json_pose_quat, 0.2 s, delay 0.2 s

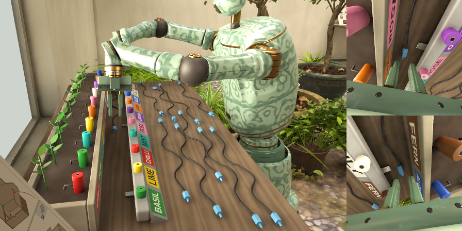R 665 -177 65, 19 -33 -92, 98 0 21, 20. L 666 257 64, 5 34 -94, -100 0 -5, 20. Base. Camera 647 1224 437, -17 -91 -37, -98 18 1
{"right": {"position": [0.665, -0.177, 0.065], "rotation": [0.190, 0.706, 0.681, -0.046], "gripper": 0.020}, "left": {"position": [0.666, 0.257, 0.064], "rotation": [0.141, -0.700, 0.692, 0.104], "gripper": 0.020}, "base": [0.000, 0.000, 0.000]}

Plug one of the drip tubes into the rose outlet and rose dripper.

{"right": {"position": [0.668, -0.181, 0.028], "rotation": [0.190, 0.709, 0.678, -0.047]}, "left": {"position": [0.671, 0.256, 0.025], "rotation": [0.142, -0.699, 0.693, 0.104]}}
